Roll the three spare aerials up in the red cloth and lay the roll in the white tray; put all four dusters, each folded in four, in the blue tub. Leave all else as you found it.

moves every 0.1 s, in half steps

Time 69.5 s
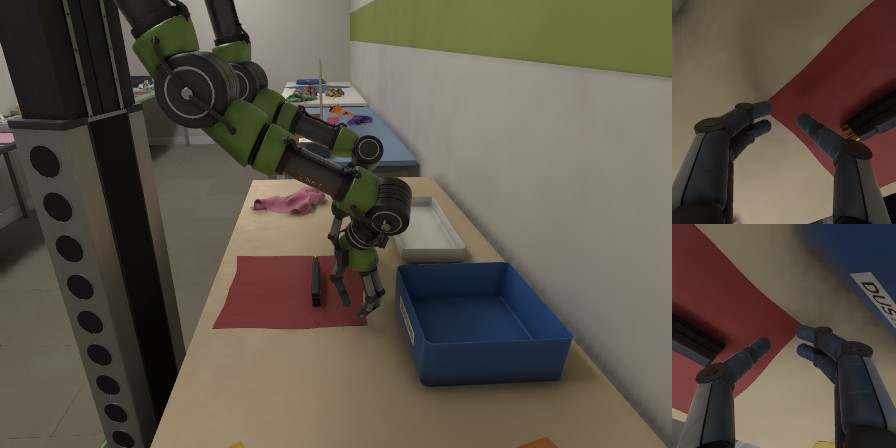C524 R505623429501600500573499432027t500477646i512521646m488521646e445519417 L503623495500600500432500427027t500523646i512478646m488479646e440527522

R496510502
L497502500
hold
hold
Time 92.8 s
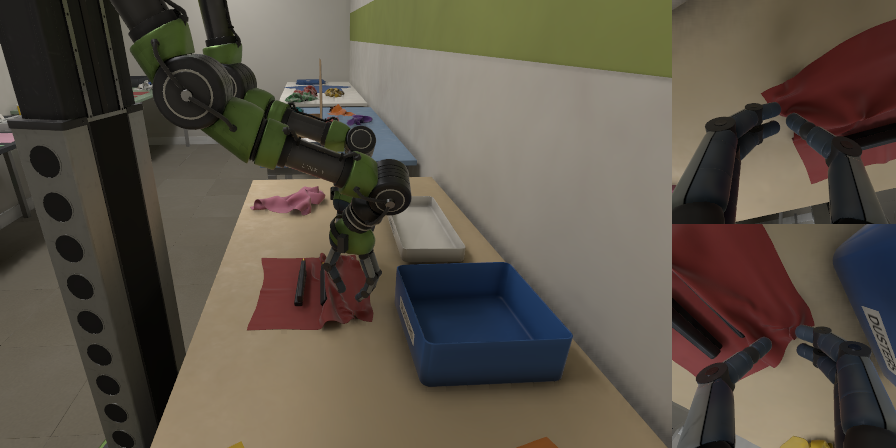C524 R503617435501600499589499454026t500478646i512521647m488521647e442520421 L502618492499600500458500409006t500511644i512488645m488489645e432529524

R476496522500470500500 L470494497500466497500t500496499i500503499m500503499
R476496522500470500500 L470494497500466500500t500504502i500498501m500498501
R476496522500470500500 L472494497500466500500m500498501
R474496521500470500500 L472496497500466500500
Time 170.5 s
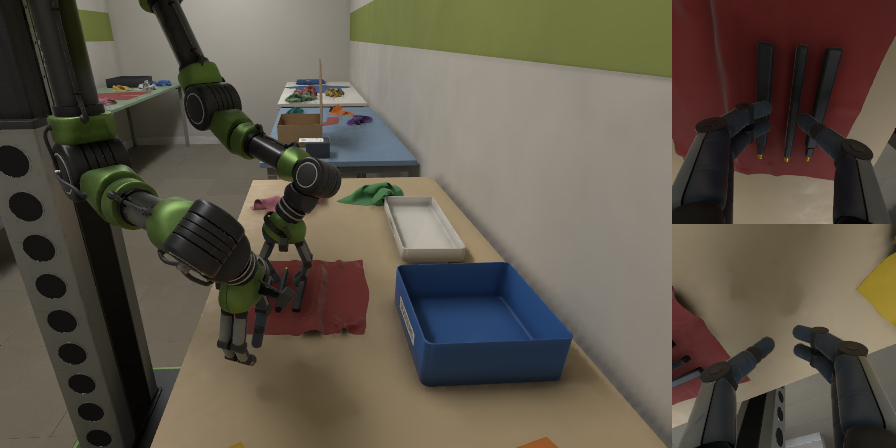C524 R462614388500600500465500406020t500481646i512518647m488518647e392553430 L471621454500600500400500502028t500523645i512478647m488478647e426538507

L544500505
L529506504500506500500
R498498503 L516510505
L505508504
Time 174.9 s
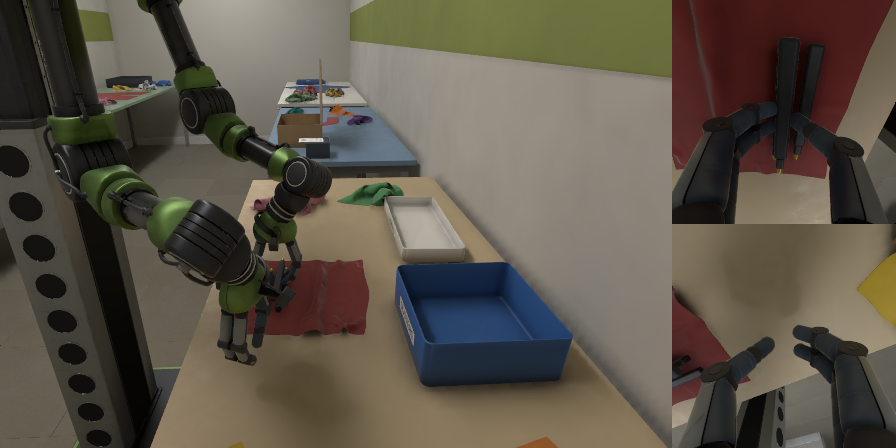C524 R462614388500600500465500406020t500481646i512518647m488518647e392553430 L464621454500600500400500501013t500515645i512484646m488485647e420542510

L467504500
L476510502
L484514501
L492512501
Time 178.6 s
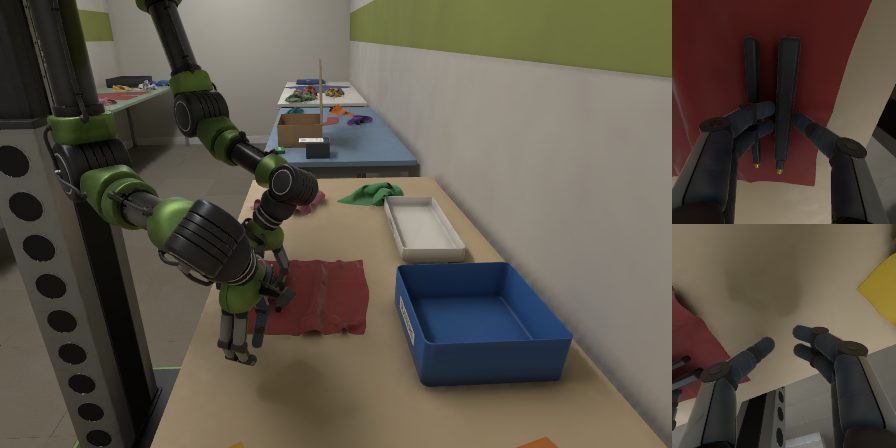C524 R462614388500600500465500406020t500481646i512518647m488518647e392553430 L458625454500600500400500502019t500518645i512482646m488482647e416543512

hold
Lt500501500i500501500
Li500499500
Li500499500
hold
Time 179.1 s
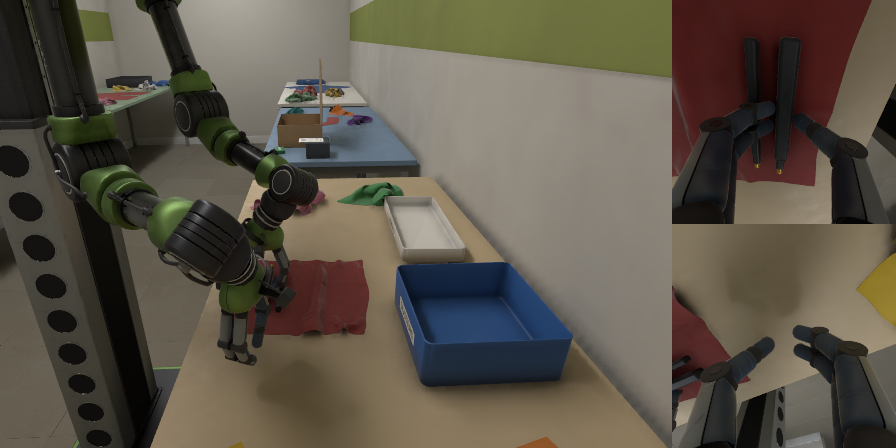C524 R462614388500600500465500406020t500481646i512518647m488518647e392553430 L458625454500600500400500502020t500519646i512482646m488482647e416543512

L497496500
L499492502
L499488502
L500482503
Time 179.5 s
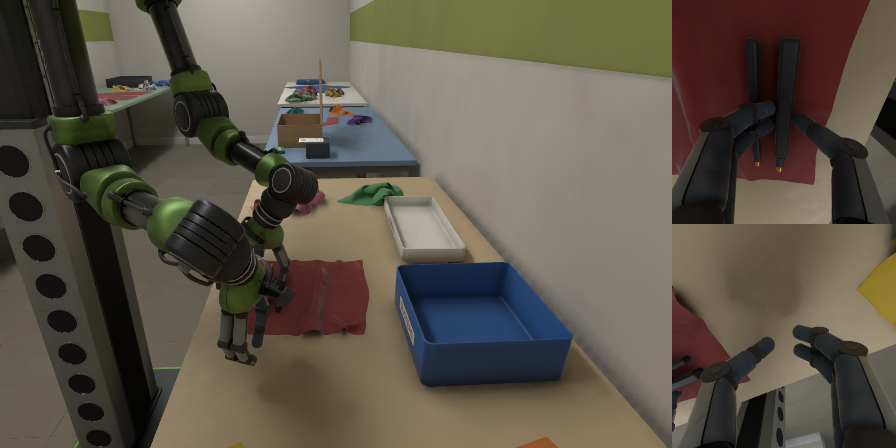C524 R462614388500600500465500406020t500481646i512518647m488518647e392553430 L458624454500600500400500502020t500519646i512482646m488482647e416544512

L500480503
L502482501
L500486500
hold
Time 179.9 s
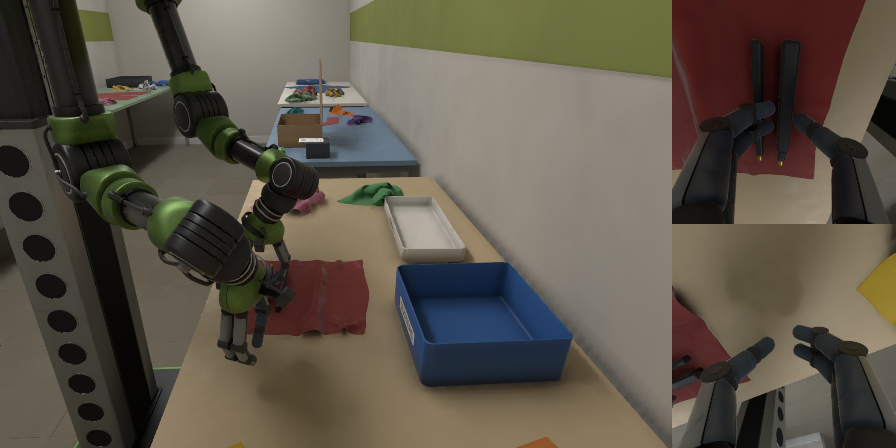C524 R462614388500600500465500406020t500481646i512518647m488518647e392553430 L458621454500600500400500502020t500519646i512482646m488482647e416544512

hold
hold
L499498502t500504500i500496500m500496499
L500498503t500513500i500488500m500488499
L503498502t500520500i500480500m500480500
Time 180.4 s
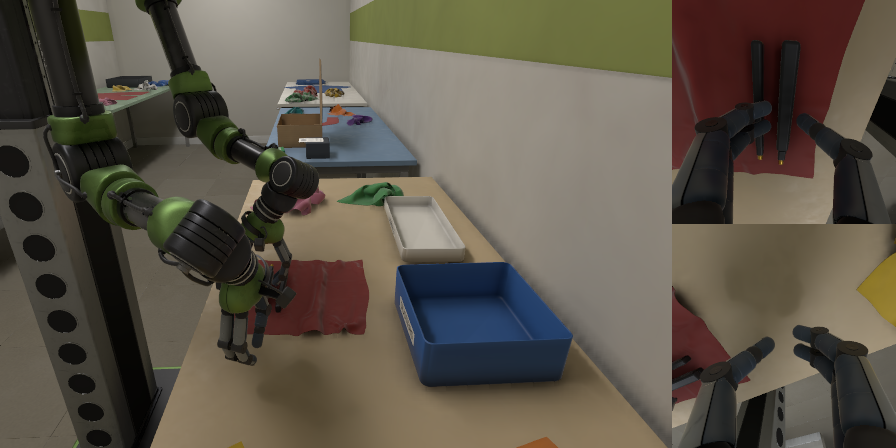C524 R462614388500600500465500406020t500481646i512518647m488518647e392553430 L458621454500600500400500502034t500526646i512475647m488476646e416544512

L506500502t500517500
L506500502500498500500
L507500500
L507500500
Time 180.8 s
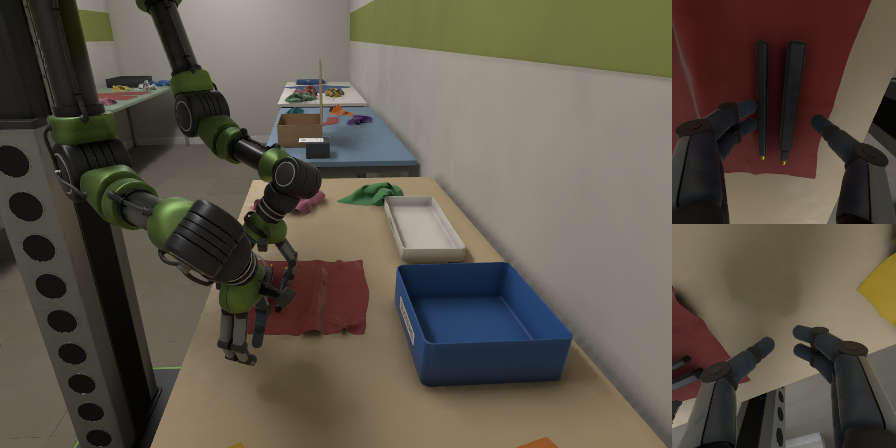C524 R462614388500600500465500406020t500481646i512518647m488518647e392553430 L460621454500600500400500502061t500539646i512462646m488462647e417543512

L509500502500498500500
L509502502
L507504500500498500500
L504506501
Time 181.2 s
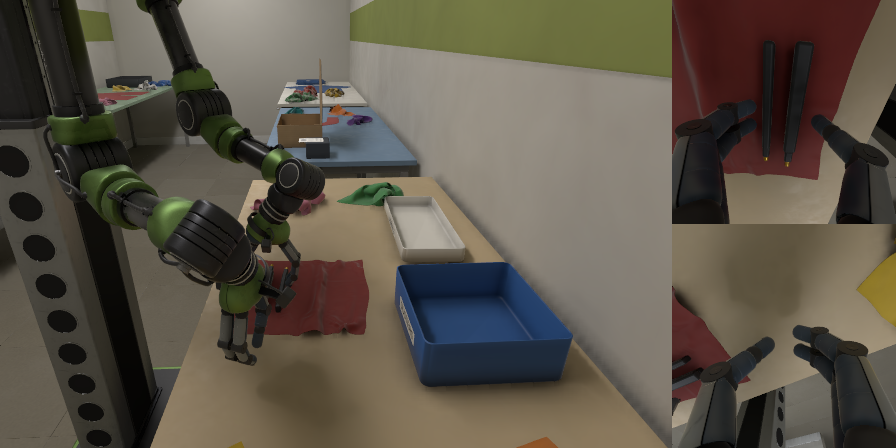C524 R462614388500600500465500406020t500481646i512518647m488518647e392553430 L461622454500600500400500501061t500540646i512462646m488462647e418543511

L502508501
L500510503
L499510502
L499510502
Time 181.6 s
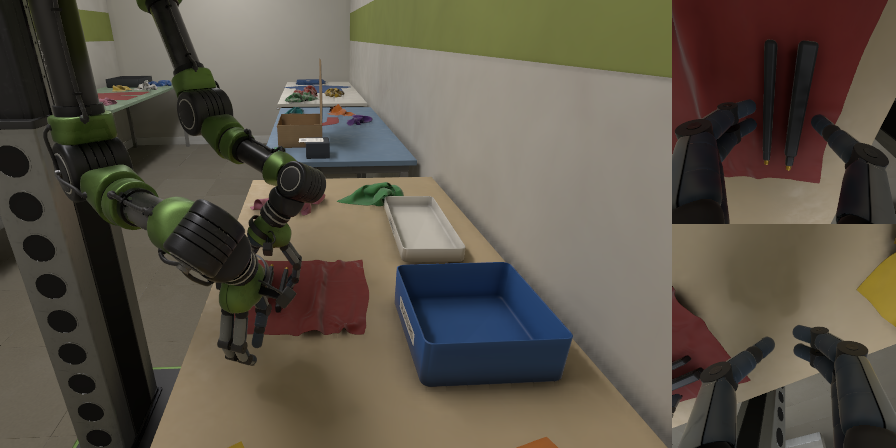C524 R462614388500600500465500406020t500481646i512518647m488518647e392553430 L462624454500600500400500501061t500540646i512462646m488462647e419542511

L499510502
L499510502
L499510502
L499510502
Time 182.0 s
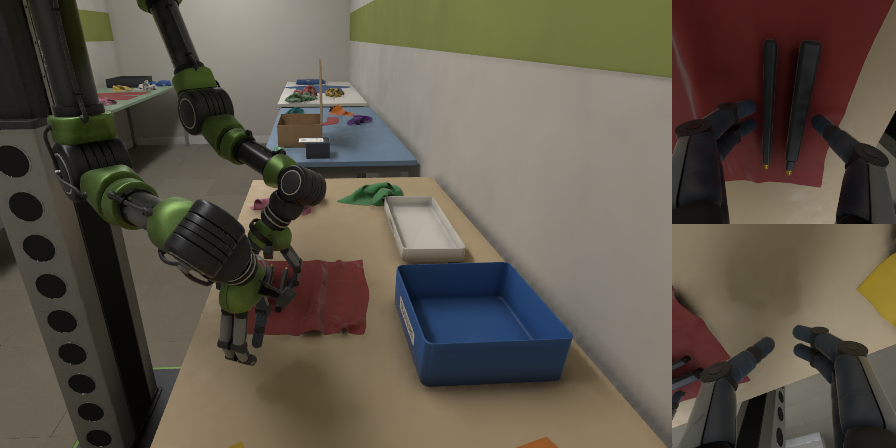C524 R462614388500600500465500406020t500481646i512518647m488518647e392553430 L462625454500600500400500501061t500540646i512462646m488462647e420542510

L499508502
L499508502
L499506502
hold
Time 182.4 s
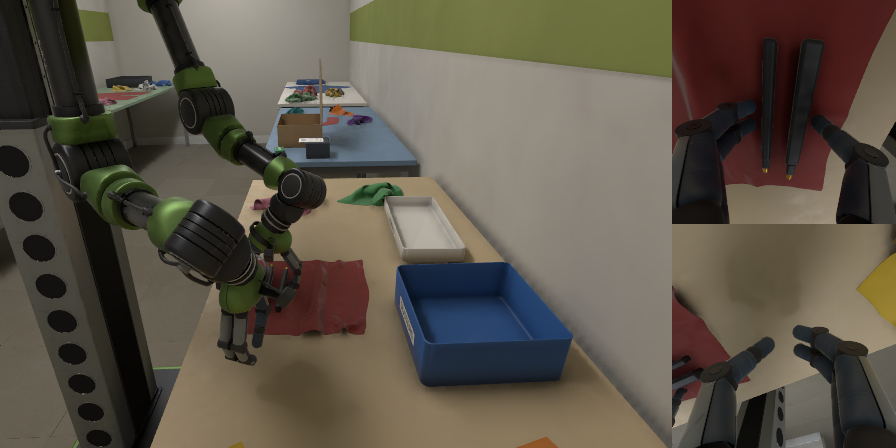C524 R462614388500600500465500406020t500481646i512518647m488518647e392553430 L462627454500600500400500501061t500540646i512462646m488462647e420541509

L499502502
hold
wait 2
L499500502t500492500i500508500m500508500
Lt500488500i500512500m500512500
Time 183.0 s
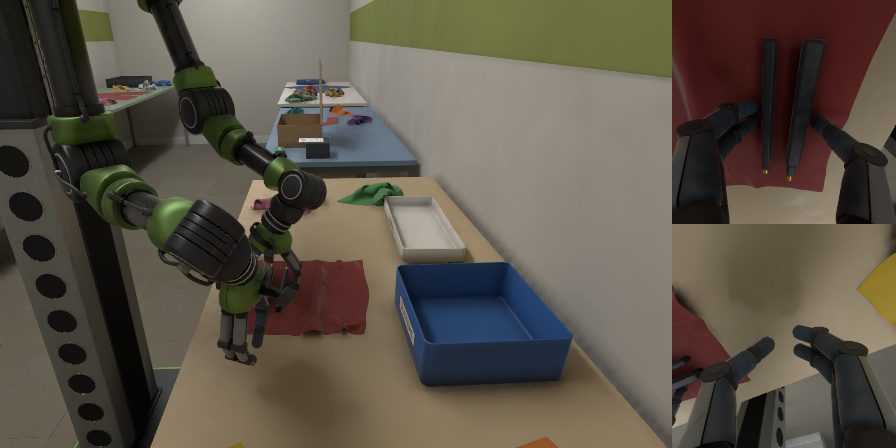C524 R462614388500600500465500406020t500481646i512518647m488518647e392553430 L462627454500600500400500501055t500536646i512465647m488465647e421541509

L499502502t500488500i500512500m500512500
L499500502t500488500i500512500m500512500
Lt500493498i500505499m500506498
L500498503t500483494i500513497m500514496
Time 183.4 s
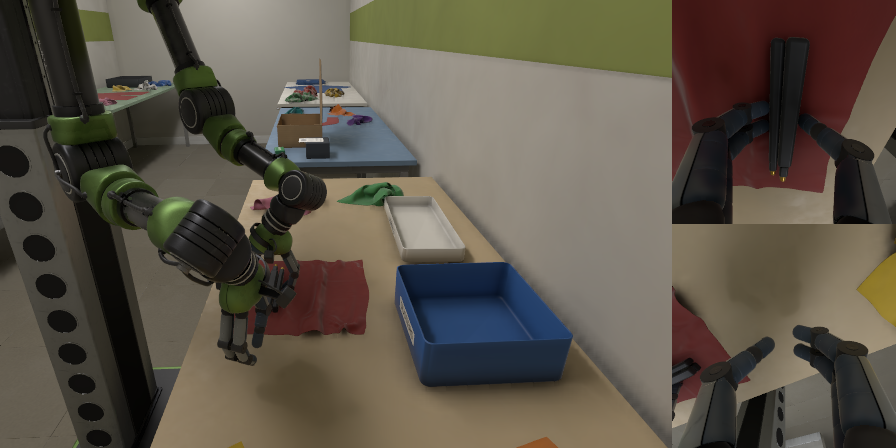C524 R462614388500600500465500406020t500481646i512518647m488518647e392553430 L462628454500600500400500501030t500523645i512477646m488477646e421541509

L502498501t500474489i500520493m500521493
L503498502t500475489i500520493m500520493
L503498502t500477490
L503498502t500479491i500518494m500518494
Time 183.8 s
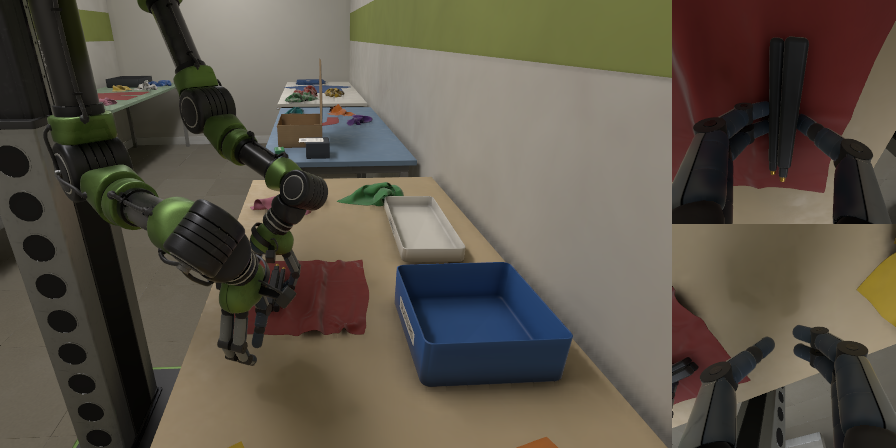C524 R462614388500600500465500406020t500481646i512518647m488518647e392553430 L463628454500600500400500501024t500520643i512478646m488479646e421541509

Lt500481492i500517494m500517494
L503500502t500482493i500516495m500516495
Li500515495
L502498501t500483493m500515495
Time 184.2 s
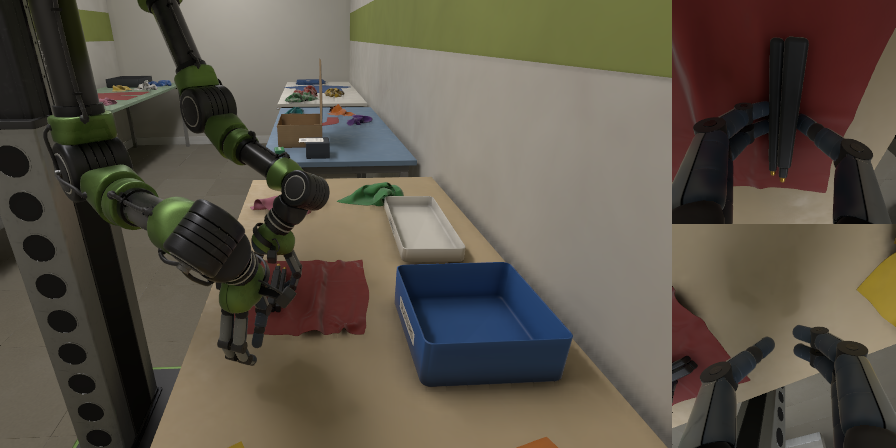C524 R462614388500600500465500406020t500481646i512518647m488518647e392553430 L463628454500600500400500501024t500520643i512478646m488479646e422540509

L502498501t500483493
Lt500484494
Li500514495
hold
Li500514496
hold
Lm500514495
hold
Lt500492497i500507498m500507498
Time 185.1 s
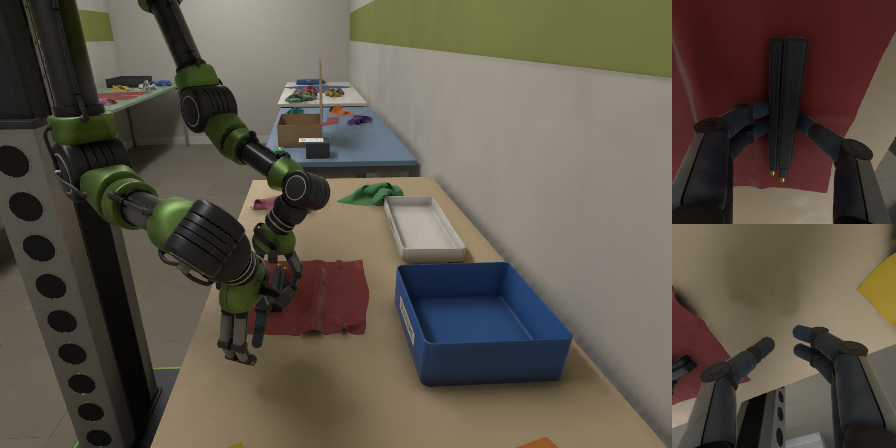C524 R462614388500600500465500406020t500481646i512518647m488518647e392553430 L464628454500600500400500501025t500520643i512478646m488479646e422540508

Lt500501500i500501500m500501500
Lt500502500i500499500m500499500
Lt500502500i500497500m500497500
Lt500502500i500496500m500496500
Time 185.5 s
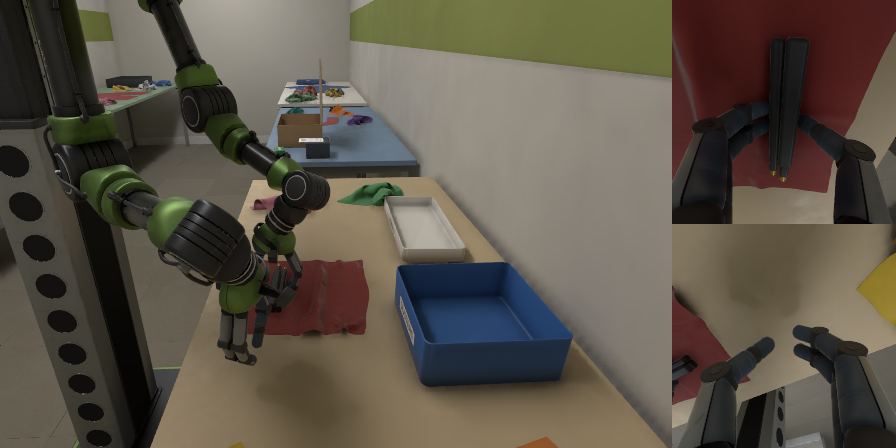C524 R462614388500600500465500406020t500481646i512518647m488518647e392553430 L464628454500600500400500501030t500523644i512476646m488477646e422540508

Lt500502500
hold
Lt500502500m500498500
Lt500503501i500499500
Lt500503501i500499500m500498500
Lt500503501
Lt500502501i500499500
hold
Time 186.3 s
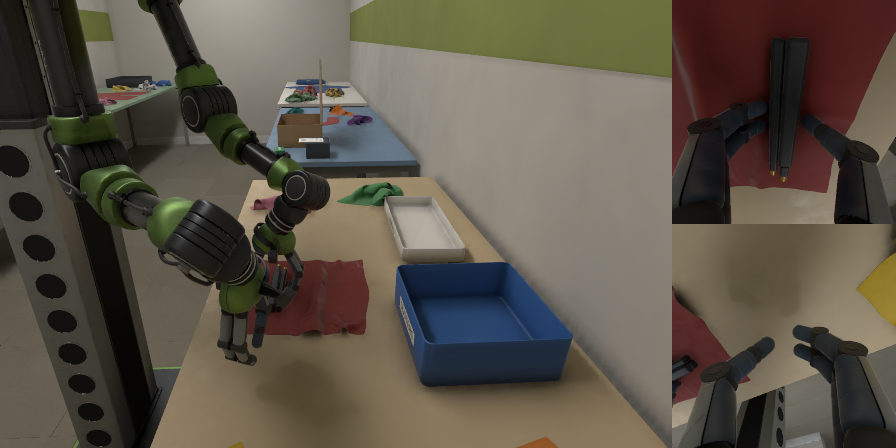C524 R462614388500600500465500406020t500481646i512518647m488518647e392553430 L464628454500600500400500501039t500528645i512473646m488472646e422540508

hold
R496498505t500498500i500501500m500502500 L496488502500498500500
R494498508 L496476502500494500500
R492498514500498500500 L498460503500490500500
R491498518500496500500i500501500 L495452506498486499500
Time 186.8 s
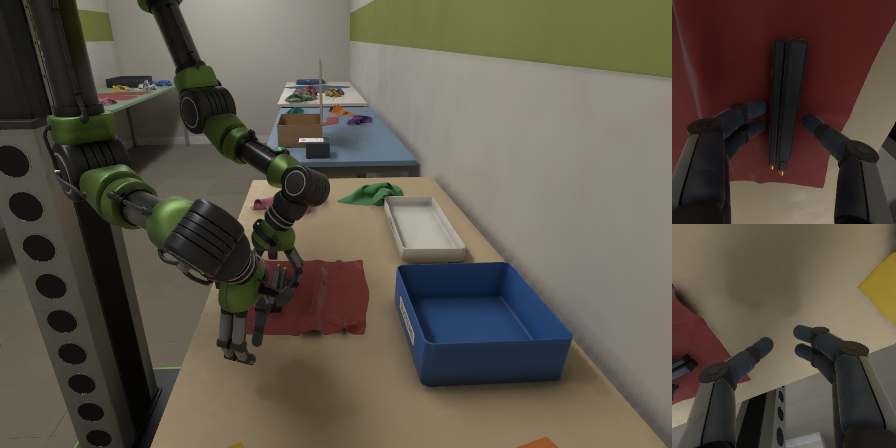C524 R461614389500600500465500406023t500479646i512519647m488519647e391552431 L464625454500600500400500498040t500529645i512472646m488472646e421541510

R488500523500494500500 L493456512498480499500
R484500528500492500500 L487470520500472500500
R483502532500490500500 L482482527500466500500
R482500534498490499500 L482488531500464500500
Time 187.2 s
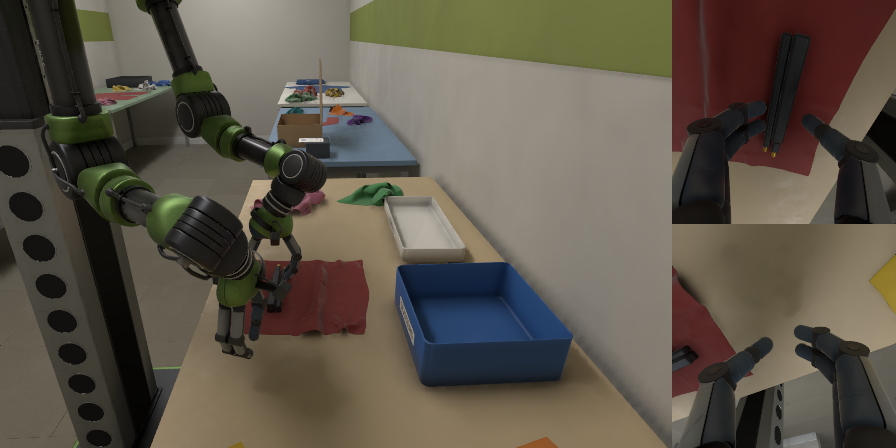C524 R459614393500600500469500405023t500479646i512519647m488520647e389552433 L462619457500600500401500484040t500529645i512472646m488472646e416545515

R482500537500490500500 L480492533500462500500
R480500537500490500500 L480492533500460500500
R482500537500490500500 L479492534500460500500
R480502537500490500500 L479492534500460500500
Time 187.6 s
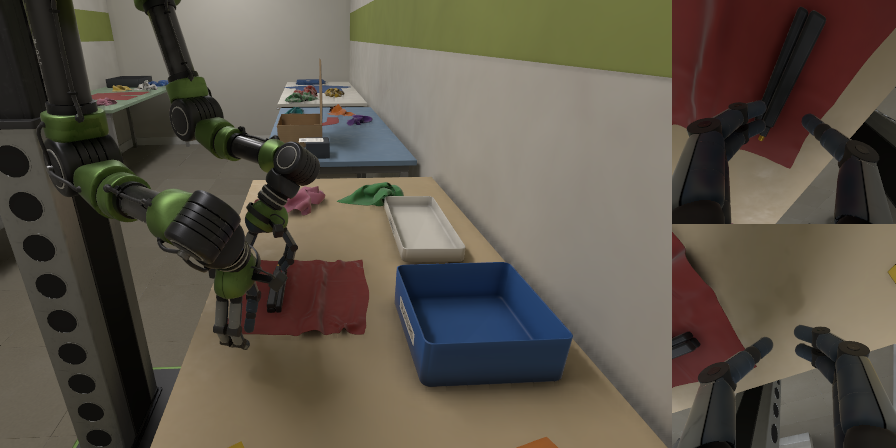C524 R456615399500600500474500403023t500479646i512519647m488520647e385552436 L459618462500600500407500463040t500529645i512472646m488472646e409548522

R482500537500490500500 L481492536500460500500
R480500537500490500500 L480492533500460500500
R481500536500490500500 L480492533500460500500
R481502536500490500500 L480492533500460500500
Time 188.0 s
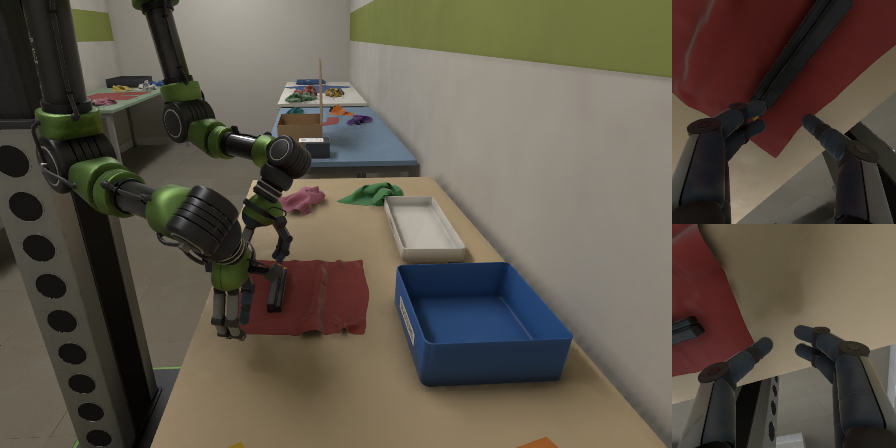C524 R454615405500600500480500402023t500479646i512519647m488520647e381551439 L456616467500600500418500442040t500529645i512472646m488472646e402551529

R481502536500490500500 L480494533500460500500
R481500536500490500500 L480494533500462500500
R481502536500490500500 L480496533498462499500
R481502536500490500500 L480500533498460499500
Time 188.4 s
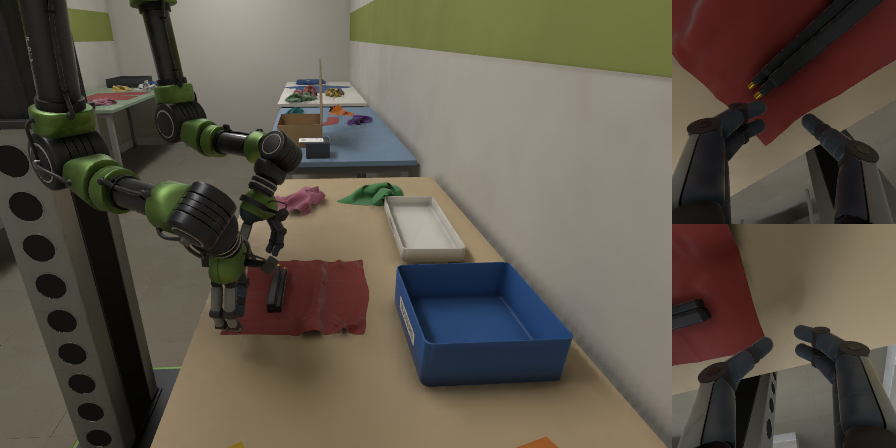C524 R451615410500600500486500401023t500479646i512519647m488520647e377551441 L453616472500600500433500426040t500529645i512472646m488472646e395552535

R481504536500490500500 L479504532500460500500
R481506536500490500500 L480504530500460500500
R479506534501492498500 L481504528500460500500
R479508534501492498500 L483504530500460500500
